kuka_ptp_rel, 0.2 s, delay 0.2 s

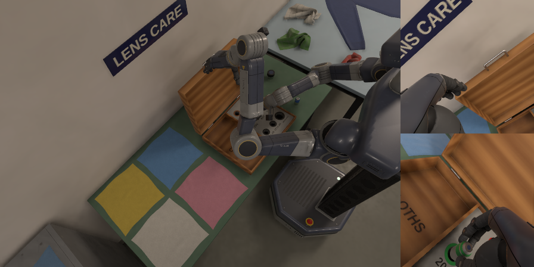R joints 0 50 -70 89 18 -81 55, 461 116 74, -1 3 -100, 94 35 0, 17, tips 14 31 124, 24 63 126, 6 62 125, -10 43 56, -22 42 51. L joints 38 103 -36 78 66 -116 29, 519 244 486, 0 0 -100, -100 0 0, 96, tips 15 12 123, 21 -106 124, 4 -106 125, -13 -107 122, -28 -104 102. Torso joints 576. Base. Camera 104 732 1224, 39 -29 -87, -75 -66 -11

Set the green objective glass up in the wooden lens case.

R: PTP_REL {A1 0.00, A2 -0.07, A3 -0.04, A4 -0.12, A5 -0.07, A6 0.14, A7 0.00}
R: GRIP(2.3)
